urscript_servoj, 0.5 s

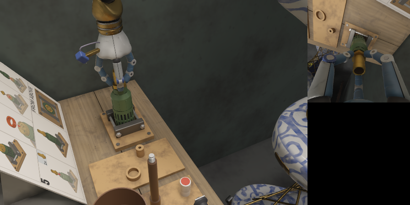R joints 4 47 -36 68 26 73 49, 583 -226 172, 0 -1 -100, 6 -100 1, 29, tips 0 -22 146, 20 12 146, -20 11 146. Torso joints 475. Base. Camera 593 382 580, -13 -77 -63, -98 20 -5
servoj([0.0694, 0.8138, -0.6215, 1.1810, 0.4517, 1.2791, 0.8500])
rq_move(203)
set_thumb([0.000, -0.022, 0.146])
set_index([0.020, 0.012, 0.146])
set_middle([-0.020, 0.011, 0.146])
set_torso([0.475])
set_base([0.000, 0.000, 0.0000])

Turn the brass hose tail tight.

servoj([-0.0124, 0.8711, -0.8058, 1.1739, 0.5999, 1.3298, 1.7967])
rq_move(230)
set_thumb([0.000, -0.007, 0.139])
set_index([0.001, -0.001, 0.136])
set_middle([0.000, 0.001, 0.136])
